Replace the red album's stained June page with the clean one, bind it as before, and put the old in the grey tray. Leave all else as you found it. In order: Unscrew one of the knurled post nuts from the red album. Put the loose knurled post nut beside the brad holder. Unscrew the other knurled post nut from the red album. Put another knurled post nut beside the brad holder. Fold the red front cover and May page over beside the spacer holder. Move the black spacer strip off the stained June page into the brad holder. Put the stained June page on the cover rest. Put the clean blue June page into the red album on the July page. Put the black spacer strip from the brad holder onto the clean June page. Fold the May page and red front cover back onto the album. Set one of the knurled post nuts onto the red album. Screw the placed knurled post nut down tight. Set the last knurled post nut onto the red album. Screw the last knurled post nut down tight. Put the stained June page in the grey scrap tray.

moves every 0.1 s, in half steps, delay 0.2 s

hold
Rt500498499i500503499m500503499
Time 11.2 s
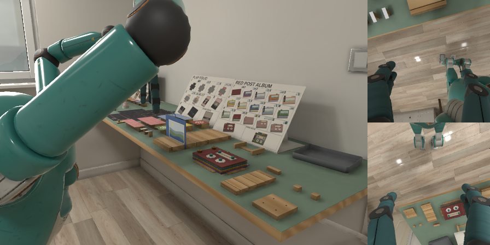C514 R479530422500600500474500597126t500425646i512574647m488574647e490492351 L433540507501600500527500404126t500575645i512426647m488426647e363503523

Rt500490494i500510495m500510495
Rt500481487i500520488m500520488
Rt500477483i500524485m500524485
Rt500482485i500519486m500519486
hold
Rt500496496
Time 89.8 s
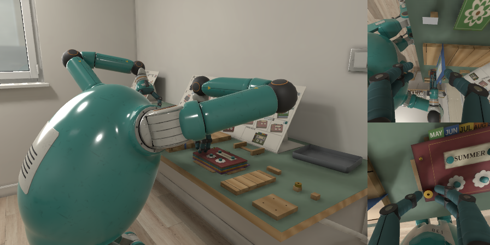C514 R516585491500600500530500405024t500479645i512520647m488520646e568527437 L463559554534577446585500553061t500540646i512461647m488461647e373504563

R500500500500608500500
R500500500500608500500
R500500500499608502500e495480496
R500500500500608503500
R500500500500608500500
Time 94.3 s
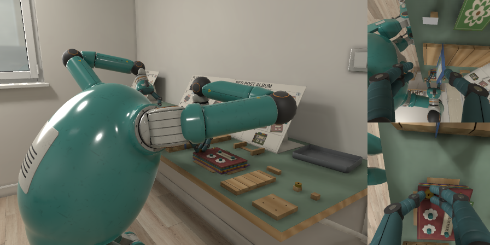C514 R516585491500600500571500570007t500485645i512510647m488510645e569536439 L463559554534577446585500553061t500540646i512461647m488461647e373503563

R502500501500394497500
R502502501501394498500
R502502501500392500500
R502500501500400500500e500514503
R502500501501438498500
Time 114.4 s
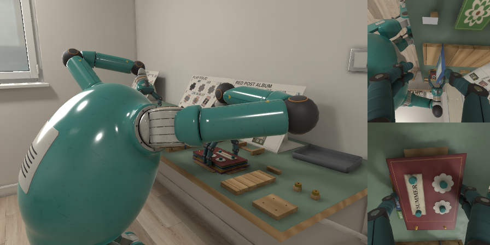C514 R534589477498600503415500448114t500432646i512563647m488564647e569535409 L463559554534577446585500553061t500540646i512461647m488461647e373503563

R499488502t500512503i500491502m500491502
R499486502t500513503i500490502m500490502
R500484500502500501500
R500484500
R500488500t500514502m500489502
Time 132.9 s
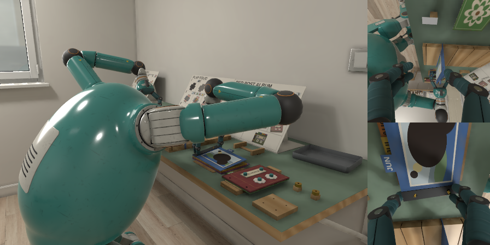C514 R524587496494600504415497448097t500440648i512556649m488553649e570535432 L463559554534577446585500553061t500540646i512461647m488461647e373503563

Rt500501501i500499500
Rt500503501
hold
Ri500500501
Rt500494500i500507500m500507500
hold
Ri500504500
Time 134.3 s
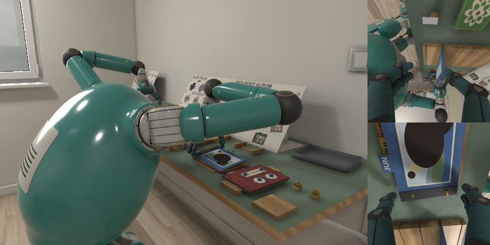C514 R523587496494600503415497448126t500425645i512573647m488574646e570535433 L463559554534577446585500553061t500540646i512461647m488461647e373503563

R500516500
R502516501
R503510502
R503506502
R504502501
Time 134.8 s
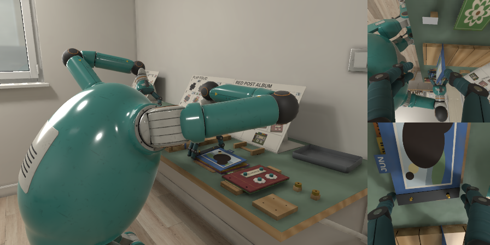C514 R523591496498600499415498448126t500425645i512573647m488574646e569535437 L463559554534577446585500553061t500540646i512461647m488461647e373503563

R504500501
R503500502
R503500502
hold
R502500501
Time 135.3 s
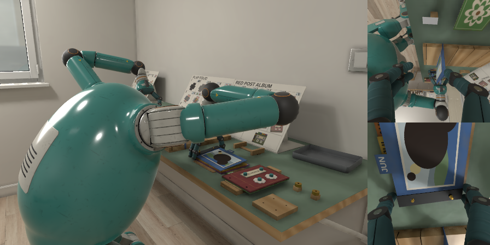C514 R524591496498600499415498448126t500425645i512574647m488574646e569536436 L463559554534577446585500553061t500540646i512461647m488461647e373503563

R498500499
R495498496
R492496497
R494494498
R498494499
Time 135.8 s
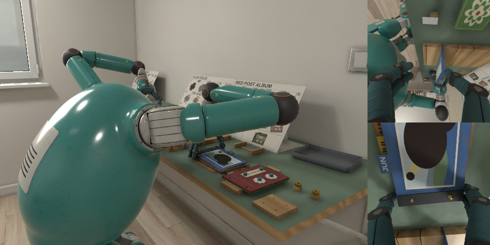C514 R524591496498600499415498448126t500425645i512574647m488574646e569536436 L463559554534577446585500553061t500540646i512461647m488461647e373503563

hold
R500500500
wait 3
R500498497503500500500
R499496494506502502500
R500496493509502502500
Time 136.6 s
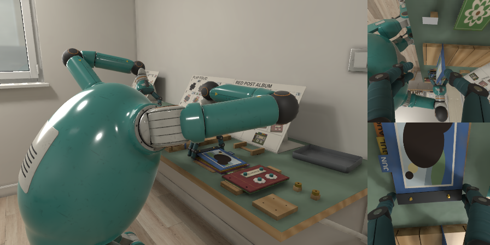C514 R523590496498600499415498448126t500425645i512574647m488574646e569535437 L463559554534577446585500553061t500540646i512461647m488461647e373503563

R502496494509500502500
R501496496
R501498498502500501500
hold
hold
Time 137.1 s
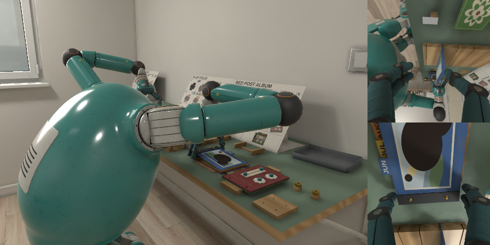C514 R523589495497600505415500448126t500425645i512574647m488574646e570535432 L463559554534577446585500553061t500540646i512461647m488461647e373503563

Rt500505500i500496500m500494500
Rt500506500i500495500
Rt500505500i500495500m500494500
Rt500504500i500496500m500496500
Rt500502501m500497501
Rt500514504i500490503m500488503
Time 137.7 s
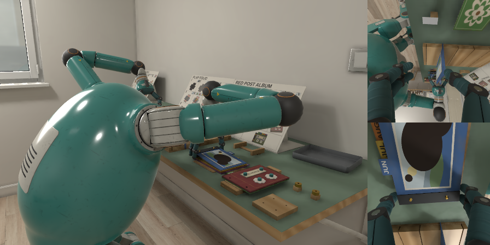C514 R523589495496600505414500448120t500431645i512568647m488568646e570535431 L463559554534577446585500553061t500540646i512461647m488461647e373503563

Rt500526504i500481504m500479504
Rt500528503i500480503m500478503
hold
Rt500525502
Rt500522502i500483502m500481502
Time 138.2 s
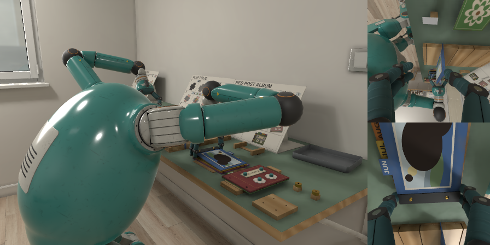C514 R523589495496600505414500448113t500434647i512565648m488565647e570535431 L463559554534577446585500553061t500540646i512461647m488461647e373503563

Rt500520502i500485502m500483502
Rt500517503i500488502m500486502
Rt500512503i500492502m500490502
R501500498t500509502i500494501m500492502
R504500498t500508502i500496501m500494502
Rt500507502i500497501
R500502500m500494501
R498502503t500508501i500495501m500492501
R495502506t500511502i500492502m500490502
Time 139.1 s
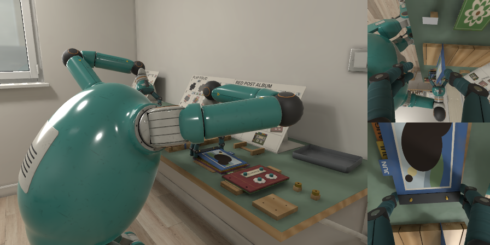C514 R524589494496600505415500448116t500433646i512566647m488566647e570535431 L463559554534577446585500553061t500540646i512461647m488461647e373503563

R498502506498500499500t500512502
R502502504t500511503
R504502498t500510502i500494501m500491502
R505502494t500508502m500492502
R502502494498500499500t500509502m500491502
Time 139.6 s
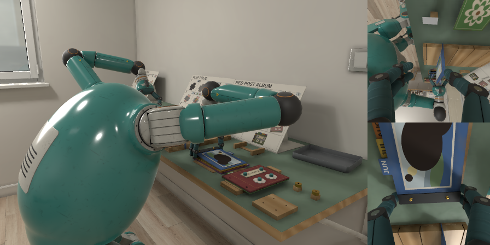C514 R523590495497600505415500448115t500433646i512565647m488565647e570536433 L463559554534577446585500553061t500540646i512461647m488461647e373503563

R498502496
R494502501t500508502m500492502
R495502504498500499500
R498502503
R502502501
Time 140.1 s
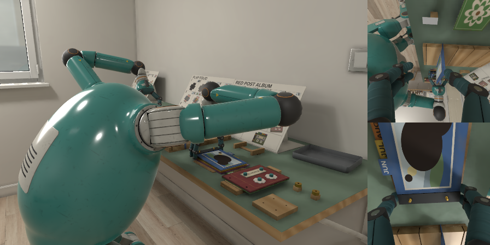C514 R523590495498600504415500448115t500433646i512565647m488565647e570536433 L463559554534577446585500553061t500540646i512461647m488461647e373503563

R503502500
R503502500498502499500
hold
Rt500510502i500494502m500491502
hold
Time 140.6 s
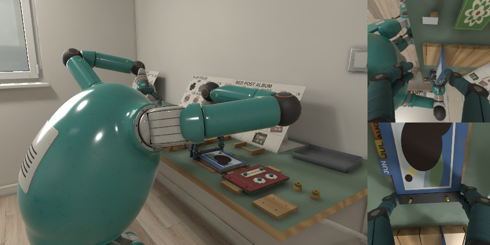C514 R524590495498600503414500449115t500433646i512565647m488565647e570536434 L463559554534577446585500553061t500540646i512461647m488461647e373503563

hold
R500504500t500510502i500492502
R500506500t500511502m500490502
hold
Rt500512502
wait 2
Rt500505501i500496501m500495501
Rt500499500i500500501m500500501
Rt500499500i500502500m500501500
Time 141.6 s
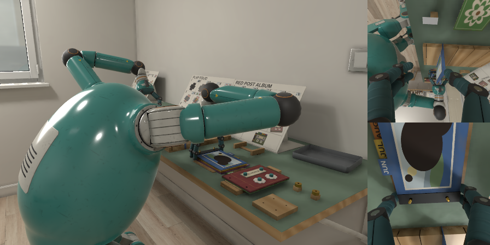C514 R524591495499600503414500449115t500433646i512565647m488565647e570536434 L463559554534577446585500553061t500540646i512461647m488461647e373503563

Rt500498500i500503500m500502500
Rt500497500i500503500m500503500
Rt500495500i500505500m500506500
hold
hold
